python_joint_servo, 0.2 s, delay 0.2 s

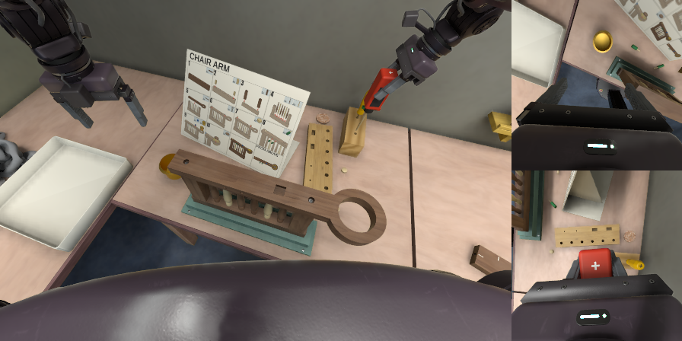R joints 117 46 -130 60 -68 49 30, 604 -360 296, 9 42 -90, 98 -20 0, 42. L joints 141 47 -135 104 -79 30 136, 476 292 335, 0 0 -100, 0 -100 0, 110. Torso joints 809. Base. Camera 126 -4 684, 51 -2 -86, -4 -100 0
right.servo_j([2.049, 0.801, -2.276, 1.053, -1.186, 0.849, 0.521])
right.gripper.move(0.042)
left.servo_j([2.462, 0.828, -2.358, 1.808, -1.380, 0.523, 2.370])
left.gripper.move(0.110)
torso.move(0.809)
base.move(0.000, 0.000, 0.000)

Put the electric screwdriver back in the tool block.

right.servo_j([1.897, 0.739, -2.258, 0.844, -1.102, 0.861, 0.603])
right.gripper.move(0.032)
left.servo_j([2.465, 0.831, -2.358, 1.812, -1.381, 0.522, 2.370])
